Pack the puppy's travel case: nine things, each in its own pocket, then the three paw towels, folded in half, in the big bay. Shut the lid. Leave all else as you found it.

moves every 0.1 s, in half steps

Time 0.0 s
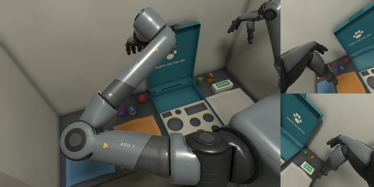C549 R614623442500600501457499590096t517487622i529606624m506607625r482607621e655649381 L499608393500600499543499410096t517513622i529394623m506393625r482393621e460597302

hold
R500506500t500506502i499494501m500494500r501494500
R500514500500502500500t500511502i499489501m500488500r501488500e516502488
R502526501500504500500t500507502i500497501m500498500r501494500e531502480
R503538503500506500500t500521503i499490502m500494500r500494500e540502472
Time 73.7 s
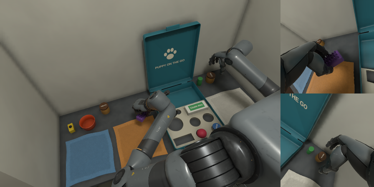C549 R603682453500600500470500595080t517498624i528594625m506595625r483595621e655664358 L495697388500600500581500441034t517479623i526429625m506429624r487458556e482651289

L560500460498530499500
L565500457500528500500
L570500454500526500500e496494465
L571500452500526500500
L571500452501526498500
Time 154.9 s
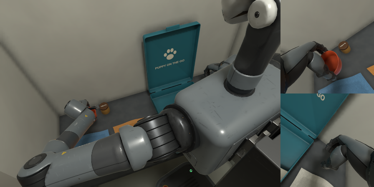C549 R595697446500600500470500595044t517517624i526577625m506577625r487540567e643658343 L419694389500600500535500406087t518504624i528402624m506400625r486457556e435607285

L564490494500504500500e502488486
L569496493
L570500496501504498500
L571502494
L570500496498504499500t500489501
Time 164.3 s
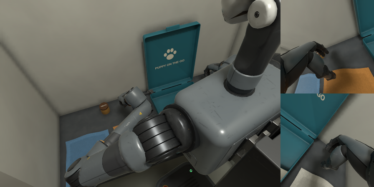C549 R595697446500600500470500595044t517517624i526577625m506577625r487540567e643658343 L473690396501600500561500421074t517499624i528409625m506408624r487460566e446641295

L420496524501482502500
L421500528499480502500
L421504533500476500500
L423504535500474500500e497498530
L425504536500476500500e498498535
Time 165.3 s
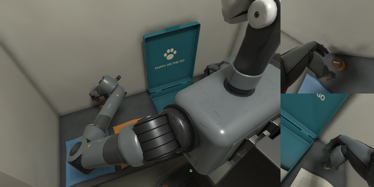C549 R595697446500600500470500595044t517517624i526577625m506577625r487540567e643658343 L433694414500600500588500452074t517498624i528409625m506408624r487460566e446640310

L488542507
L496538501
L500526500
L502514501
hold
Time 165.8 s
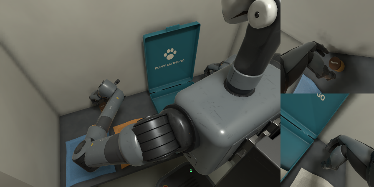C549 R595697446500600500470500595044t517517624i526577625m506577625r487540567e643658343 L431702415500600501588500453074t517498624i528409625m506408624r487460566e448643312

hold
hold
L499504502500498500500
L499510504
L500514508
L501516511
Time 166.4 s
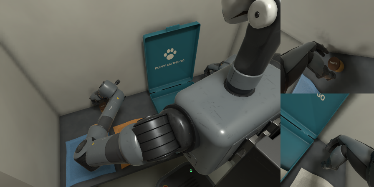C549 R595697446500600500470500595044t517517624i526577625m506577625r487540567e643658343 L431704416500600500589500454074t517498624i528409625m506408624r487460566e449644313

L502520509
L502524507499500502500
L501526504
L500526500
L500524500
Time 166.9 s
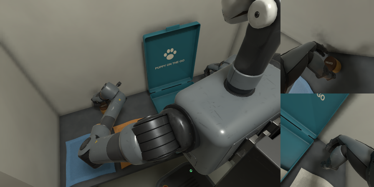C549 R595697446500600500470500595044t517517624i526577625m506577625r487540567e643658343 L431710418500600500589500454074t517498624i528409625m506408624r487460566e451646316

L500522500
L500518500
L501512498
L500506500
hold
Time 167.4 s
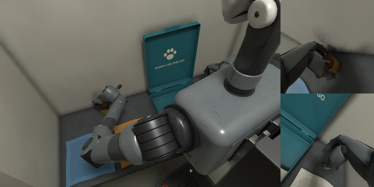C549 R595697446500600500470500595044t517517624i526577625m506577625r487540567e643658343 L431715418500600500589500454074t517498624i528409625m506408624r487460566e452647316

hold
hold
Lt500495500i499505500m500505500
hold
Lt500495500i499505500m500505500
Lt500495500i500505500m500505500
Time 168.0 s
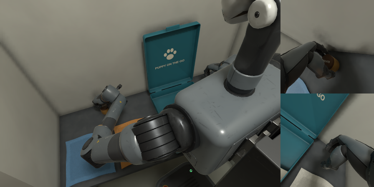C549 R595697446500600500470500595044t517517624i526577625m506577625r487540567e643658343 L431715418500600500589501454063t517494624i527414625m506413624r487460566e452647316

Lt500495500i500505500m500505500
Lt500495500i500505500m500505500
Lt500495500i500505500m500505500
Lt500496500i500505500m500505500
Lt500496500i500505500m500505500
Lt500498500i500501500m500501500
Lt500492500i500502500m500502500r500500498
Lt501486499i500504500m500504499r500500497
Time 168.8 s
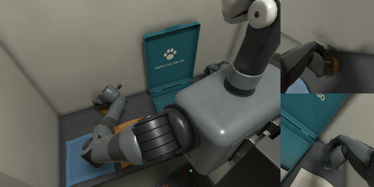C549 R595697446500600500470500595044t517517624i526577625m506577625r487540567e643658343 L431715418499600500589501454051t517488624i526421625m506420625r487460566e452647316

Li500506500m500505499
Lt501486498i499508499m500508498r500500497
Lr500500497
hold
Lr500500497
hold
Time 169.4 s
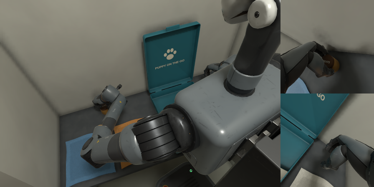C549 R595697446500600500470500595044t517517624i526577625m506577625r487540567e643658343 L431715418500600500589501454049t517486624i526421625m506421624r487460561e452647316

hold
Lm500507499r500499498e486484504
L502498501e472466510
L501498502e469456514
Lr500499499e470454516
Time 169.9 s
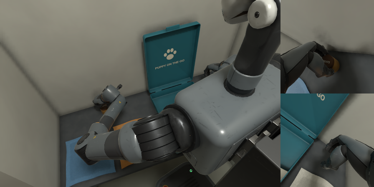C549 R595697446500600500470500595044t517517624i526577625m506577625r487540567e643658343 L431715418499600500589501454049t517486624i526421625m506421625r487459558e448641318

L501498502e471452519
Le475452520
L502498501501500498500e479452521
L500494500e482458518
L502484499e488472507
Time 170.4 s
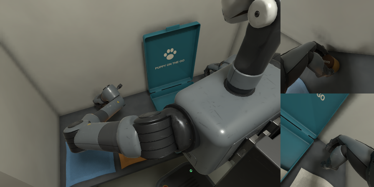C549 R595697446500600500470500595044t517517624i526577625m506577625r487540567e643658343 L431715418500600500589500454049t517486624i526421625m506421625r487458557e441629323

L503470497e489480497
L506458495
L507444496
L508430494
L512424493
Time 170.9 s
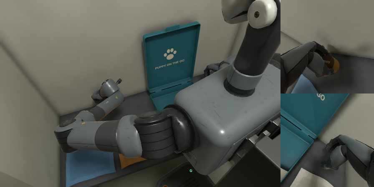C549 R595697446500600500470500595044t517517624i526577625m506577625r487540567e643658343 L433702416500600500589500454049t517486624i526421625m506421625r487458557e438622320

L522428490498504499500e484462485
L537442488498510499500e487466488
L557464484500518500500
L573482480500526500500
L582492478500530500500
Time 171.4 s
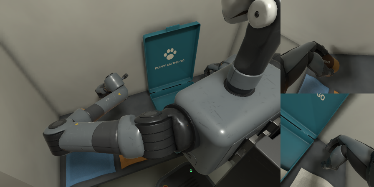C549 R595697446500600500470500595044t517517624i526577625m506577625r487540567e643658343 L445689412500600500582500443049t517486624i526421625m506421625r487458557e435615315

L586496478498530499500
L584498477498528499500
L584498477501528498500e499500496
L587498476501530498500e501502498
L584496477500530500500e502506501
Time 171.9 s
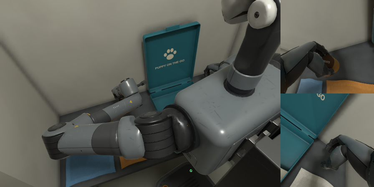C549 R595697446500600500470500595044t517517624i526577625m506577625r487540567e643658343 L469688406500600500563500422049t517486624i526421625m506421625r487458557e435616313

L586498478500530500500e505512506
L587498476500530500500e504512507
L587496476499528498500e505510512
L586496478499528498500
L584498477500530500500
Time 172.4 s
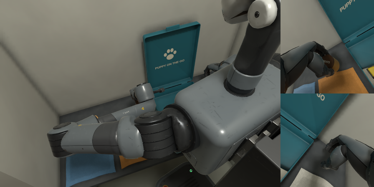C549 R595697446500600500470500595044t517517624i526577625m506577625r487540567e643658343 L490687400500600500542500409049t517486624i526421625m506421625r487458557e436620315

L584498477500530500500
L586498478500528500500
L586498478500528500500e515520534
L586500478499526498500e518520537
L585502480499524498500e526526539
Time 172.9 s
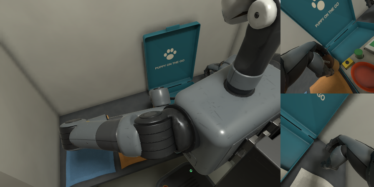C549 R595697446500600500470500595044t517517624i526577625m506577625r487540567e643658343 L516687393500600500513500401049t517486624i526421625m506421625r487458557e440626323

L587502482500522500500e531530543
L587502482500522500500e534530546
L587504480501522498500e537528544
L587502480501522498500
L585502482500522500500
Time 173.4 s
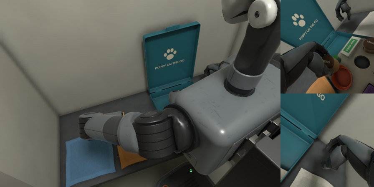C549 R595697446500600500470500595044t517517624i526577625m506577625r487540567e643658343 L540688388500600500492500400049t517486624i526421625m506421625r487458557e450634336

L585504480500522500500
L587502480501522498500e550510555
L582506483499522498500e548490564
L565518486498518499500e543496546
L545532490500512500500e532510520
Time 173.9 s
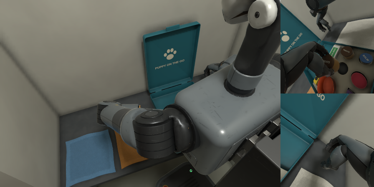C549 R595697446500600500470500595044t517517624i526577625m506577625r487540567e643658343 L561690383500600499472499404049t517486624i526421625m506421625r487458557e463637350

L521542494e518516501
L505544497e509516492
L501536498e503512490
L500524500e502508494
L500512500
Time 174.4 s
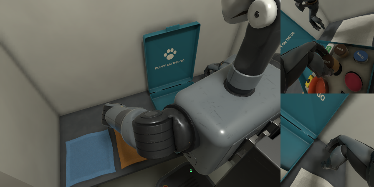C549 R595697446500600500470500595044t517517624i526577625m506577625r487540567e643658343 L564700382500600500470500405049t517486624i526421625m506421625r487458557e467640349

hold
Lt502486498r500499499
hold
L498500499
L498504499
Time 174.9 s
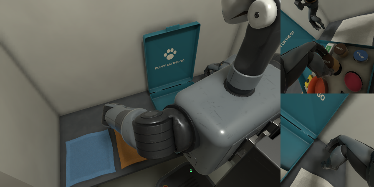C549 R595697446500600500470500595044t517517624i526577625m506577625r487540567e643658343 L564701382500600500470500405049t517486623i526421625m506421625r486457556e466641349

L497506497
L497508497
L497510497
L497510497
L497510497
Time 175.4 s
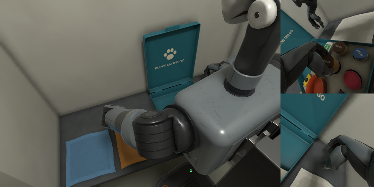C549 R595697446500600500470500595044t517517624i526577625m506577625r487540567e643658343 L563703381500600500470500405049t517486623i526421625m506421625r486457556e466641348

L498510499
L498510499
L501510498
L500510500
L500510500
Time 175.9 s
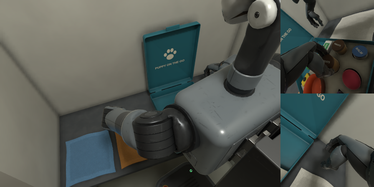C549 R595697446500600500470500595044t517517624i526577625m506577625r487540567e643658343 L563706381500600500470500405049t517486623i526421625m506421625r486457556e466642347

L500510500
L500510500
L500510500
L500512500
L500510500
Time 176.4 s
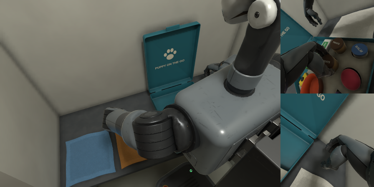C549 R595697446500600500470500595044t517517624i526577625m506577625r487540567e643658343 L563709381500600500470500405049t517487623i526422625m506421625r486457556e467644346

L500508500
L500500500
hold
L500500500
hold
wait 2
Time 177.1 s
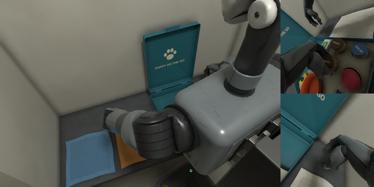C549 R595697446500600500470500595044t517517624i526577625m506577625r487540567e643658343 L563709381500600500470500405049t517487623i526422625m506421624r486457556e467644346

Lt500492499i500504499m500504499
Lt500499500i500501500m500501500
Lt500501500i500499500m500499500
Lt500501500i500498500m500498500
Lt500501500i500498500m500498500
Lt500502500i500497500m500497500
Lt500506500i501493500m500494500r500501503
Lt500505500r500502506
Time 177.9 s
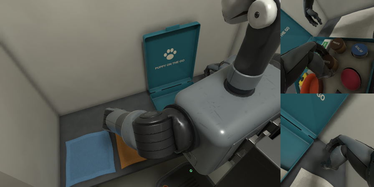C549 R595697446500600500470500595044t517517624i526577625m506577625r487540567e643658343 L563709381500600500470500405058t517491623i527417625m506417625r486457557e467644346

Lt500503500i500496500r500503507
Lr500501506
Lr500500504
Lr500500503
hold
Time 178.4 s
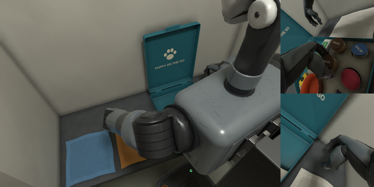C549 R595697446500600500470500595044t517517624i526577625m506577625r487540567e643658343 L563709381500600500470500405064t517494623i527413625m506413624r487460566e467644346

hold
L500488500
L500476500
L498462501
L498452501
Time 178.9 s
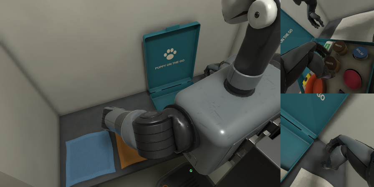C549 R595697446500600500470500595044t517517624i526577625m506577625r487540567e643658343 L563703381500600500470500405064t517494623i527413625m506413624r487460566e466642346

L494444500499502502500e488476513
L484440499499500502500e480470511
L459452498500494500500e465472492
L439470496500486500500e452476473
L422482495500484500500e444476458
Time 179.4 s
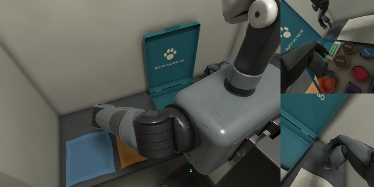C549 R595697446500600500470500595044t517517624i526577625m506577625r487540567e643658343 L553691381500600500476500403064t517494623i527413625m506413624r487460566e458636345

L414490493500484500500e440472449
L412492493499482502500e442468443
L412492495499482502500e445462440
L414494495500484500500e448458436
L418494494500486500500
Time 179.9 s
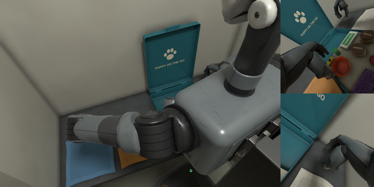C549 R595697446500600500470500595044t517517624i526577625m506577625r487540567e643658343 L529688379501600500492500400064t517494623i527413625m506413624r487460566e442626329

L443494495499490502500e474480446
L470498497499494502500e491502462
L490498499502496501500e505542447
L492498500e526586407
L478500498499496502500e544600380
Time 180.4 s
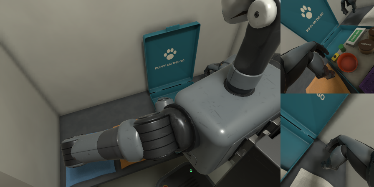C549 R595697446500600500470500595044t517517624i526577625m506577625r487540567e643658343 L522687379501600500496500400064t517494623i527413625m506413624r487460566e441632311

L473502494499494502500e549580392
L475502494e546556416
L480500498499496502500e545546432
L481500501499496502500e546538443
L478500498502496501500t500498500i500501500m500501500e557538436
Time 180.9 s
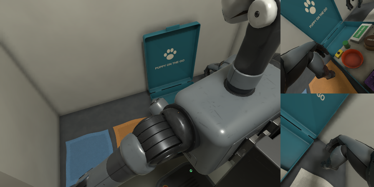C549 R595697446500600500470500595044t517517624i526577625m506577625r487540567e643658343 L516687378500600500500500400064t517494623i527413625m506413624r487460566e454648288

L465500492500494500500t500493500i500503500m500503500e596554410
L452500486499492502500t500498500i500501500m500501500e635558398
L444502483499490502500i500501500m500501500e661548408
L437504481499488502500e696538429
L447506482499490502500e660522460
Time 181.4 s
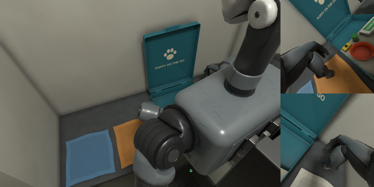C549 R595697446500600500470500595044t517517624i526577625m506577625r487540567e643658343 L501687375501600500509500400060t517491623i527415625m506415625r487460566e492661265

L476504489e575506487
L494500498e519502499
hold
hold
hold
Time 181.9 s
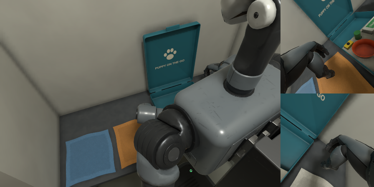C549 R595697446500600500470500595044t517517624i526577625m506577625r487540567e643658343 L500687374500600500510500401060t517491623i527415625m506415625r487460566e502662264

hold
L502500501
L502500501
hold
hold
R500500500
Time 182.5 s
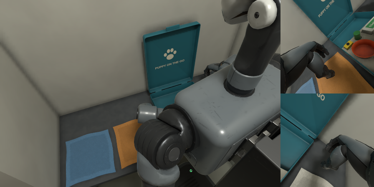C549 R595697446500600500470500595044t517517624i526577625m506577625r487540567e643658343 L500687374500600500510500400060t517491623i527415625m506415625r487460566e502662264

R498500501 B500500499
R496500501 L501500502 B500500498
R496500501 L503500503500502500500 B500500495
R495500503500498500500 L503500503 B499500493
R495500503 L503500503 B499500491
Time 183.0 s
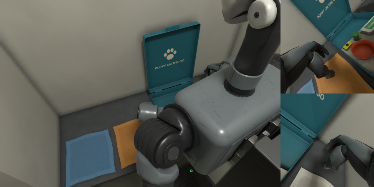C549 R596697446500600500470500596044t517517624i526577625m506577625r487540567e643659343 L502687376500600500508500400060t517491623i527415625m506415625r487460566e501662265

R491500503500498500500 L505500504500502500500 B499500490
R484500504500496500500 L503500503 B500500488
R481500507500496500500 L501500504 B499500487
R479500508500496500500 L503500505500502500500 B499500486
R475500507500494500500 B499500484
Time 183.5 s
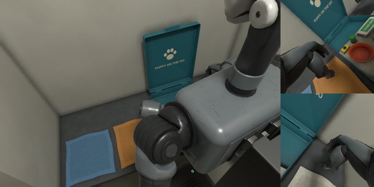C549 R597697445500600500472500596044t517517624i526577625m506577625r487540567e643660342 L506687379500600500501500400060t517491623i527415625m506415625r487460566e499663268

R473500507500494500500 L504498501 B499500483
R470500510500494500500 B499500482
R467500511500494500500 L503500503500502500500 B499500481
R465500512500494500500 B498500479
R465500512500492500500 L501500502 B498500478
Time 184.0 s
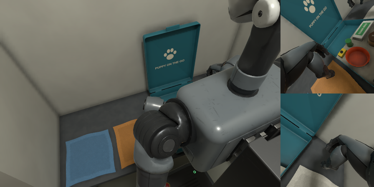C549 R599697445500600500473500596044t517517624i526577625m506577625r487540567e644662341 L512687383500600500493500400060t517491623i527415625m506415625r487460566e496663273

R463498512500492500500 L504500501 B498500478
R459500511499492502500 B499500478
R457500512499490502500 B499500477
R456500514500490500500 L499500502500502500500 B498500476
R458500515502490501500 B498500476
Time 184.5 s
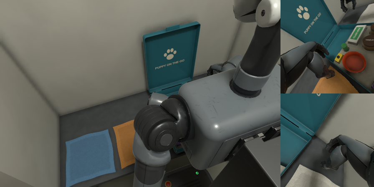C549 R600697445500600500473500596044t517517624i526577625m506577625r487540567e644664341 L519687387500600500483500401060t517491623i527415625m506415625r487460566e493663279

R457500512502490501500 B498500476
R454498513500492500500 L502500499 B498500476
R454500515500492500500 L502500501 B498500476
R456500516500490500500 B499500476
R456500516500490500500 B499500477
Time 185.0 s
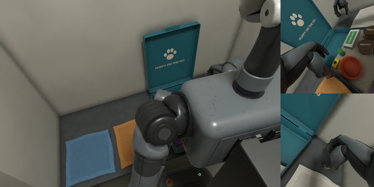C549 R600697445500600500473500596044t517517624i526577625m506577625r487540567e643666341 L527687390500600500474500403060t517491623i527415625m506415625r487460566e490663285

R456500514500490500500 L498500499 B498500477
R456500514500490500500 B498500478
R457500512500492500500 B499500478
R457498512500492500500 L498500499500498500500 B499500480
R459500513499490502500 B498500481
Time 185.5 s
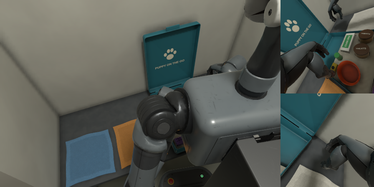C549 R599697445500600500473500596044t517517624i526577625m506577625r487540567e642667342 L533687391500600500467500406060t517491623i527415625m506415625r487460566e489663290

R461500513501492502500 L496500499 B498500482
R464500510502492501500 B499500483
R466498509500492500500 B499500484
R468500509500494500500 L496500499500498500500 B499500486
R470500510500494500500 B499500487
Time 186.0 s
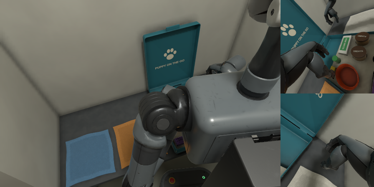C549 R598697445500600500472500596044t517517624i526577625m506577625r487540567e641667342 L537687392500600500462500407060t517491623i527415625m506415625r487460566e488663294

R472500508500494500500 L496500499 B499500489
R475500507500494500500 L496500499 B500500490
R479500506500496500500 L494500498500498500500 B500500492
R482500505500496500500 B500500494
R484500504 L496500499500498500500 B499500496
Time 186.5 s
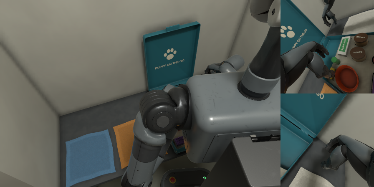C549 R596697446500600500471500596044t517517624i526577625m506577625r487540567e640667343 L539687393500600500460500408060t517491623i527415625m506415625r487460566e487663295

R487500502500498500500 L494500498 B499500497
L495500496500498500500
R496500501 L497500497 B500500499
R495500503500498500500 B500500498
R494500505 B500500496
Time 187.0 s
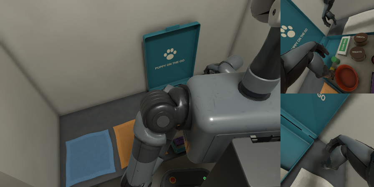C549 R595697446500600500470500595044t517517624i526577625m506577625r487540567e639667343 L539687392500600500461500408060t517491623i527415625m506415625r487460566e487662294

R494500505 L504500501 B499500493
R493498504500498500500 L506500502500502500500 B499500491
R490498505 L506500502 B498500489
R485500508502496501500 L504500501500502500500 B498500488
R481500509 L504500501 B498500487
